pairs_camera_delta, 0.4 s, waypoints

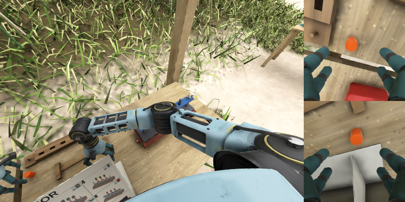R -240 281 536, 7 81 59, 96 -21 18, 81, tips 19 -48 131, 19 49 131, -19 48 131, -19 -48 131. L -611 340 493, 0 64 77, 78 48 -40, 80, tips 18 48 132, 19 -48 131, -19 -48 131, -19 49 131. Base. Camera 676, 0 -64 -77

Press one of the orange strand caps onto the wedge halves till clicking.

R: position x=+1 y=+3 z=+4 rotation rx=-1.9 ry=+7.7 rz=+8.9 grip=+1 thumb thumb_x=+0 thumb_y=+0 thumb_z=+0 index index_x=+0 index_y=+0 index_z=+0 middle middle_x=+0 middle_y=+0 middle_z=+0 ring ring_x=+0 ring_y=+0 ring_z=+0 | L: position x=-15 y=+12 z=-2 rotation rx=+0.0 ry=+1.0 rz=+1.8 grip=+1 thumb thumb_x=+0 thumb_y=+0 thumb_z=+0 index index_x=+0 index_y=+0 index_z=+0 middle middle_x=+0 middle_y=+0 middle_z=+0 ring ring_x=+0 ring_y=+0 ring_z=+0 | base forward=+0 left=+0 turn_left=+0.0
